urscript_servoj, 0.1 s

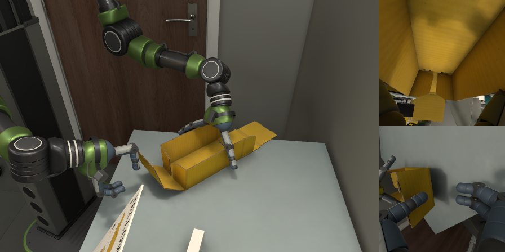R joints 20 -18 107 76 -72 84, 456 -169 916, 45 40 -80, -39 -71 -58, 44, tips 0 -31 130, 12 31 131, -12 30 131. L joints -6 13 76 37 -59 164, 564 49 865, -20 -42 -88, 93 -37 -3, 126, tips 0 106 124, 12 -99 130, -12 -101 130. Torso joints 719. Base. Camera 818 -578 1476, -35 72 -61, 90 43 -1
servoj([0.3411, -0.3129, 1.8752, 1.3241, -1.2530, 1.4710]) # right
rq_move(166) # right
set_thumb([0.000, -0.031, 0.130]) # right
set_index([0.012, 0.031, 0.131]) # right
set_middle([-0.012, 0.030, 0.131]) # right
servoj([-0.1084, 0.2337, 1.3270, 0.6382, -1.0350, 2.8710]) # left
rq_move(0) # left
set_thumb([0.000, 0.106, 0.124]) # left
set_index([0.012, -0.099, 0.130]) # left
set_middle([-0.012, -0.101, 0.130]) # left
set_torso([0.719])
set_base([0.000, 0.000, 0.0000])

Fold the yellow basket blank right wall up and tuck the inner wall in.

servoj([0.3450, -0.2967, 1.7802, 1.3457, -1.2363, 1.3903]) # right
set_index([0.012, 0.030, 0.131]) # right
set_middle([-0.012, 0.030, 0.130]) # right
servoj([-0.1022, 0.2351, 1.2934, 0.6720, -1.0200, 2.8436]) # left
set_thumb([0.000, 0.101, 0.128]) # left
set_index([0.012, -0.097, 0.133]) # left
set_middle([-0.012, -0.103, 0.128]) # left
set_base([0.000, 0.000, -0.0004])
